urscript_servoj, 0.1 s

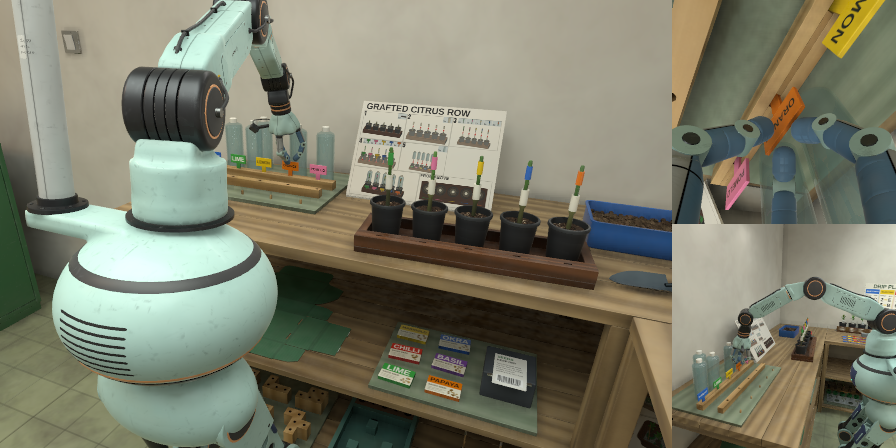R joints -16 58 58 -11 48 22, 681 162 93, 21 -6 -98, 98 1 21, 16, tips 0 -17 145, 13 7 144, -14 8 144. Torso joints 306. Base. Camera -594 -481 474, 86 33 -39, 36 -93 2
servoj([-0.2706, 1.0147, 1.0129, -0.1892, 0.8391, 0.3821])
rq_move(227)
set_thumb([0.000, -0.017, 0.145])
set_index([0.013, 0.007, 0.144])
set_middle([-0.014, 0.008, 0.144])
set_torso([0.306])
set_base([0.000, 0.000, 0.0000])

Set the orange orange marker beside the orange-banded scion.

servoj([-0.2669, 1.0461, 0.9968, -0.1914, 0.8210, 0.3822])
rq_move(214)
set_thumb([0.000, -0.021, 0.147])
set_index([0.018, 0.010, 0.146])
set_middle([-0.018, 0.010, 0.146])
set_base([0.000, 0.000, -0.0001])
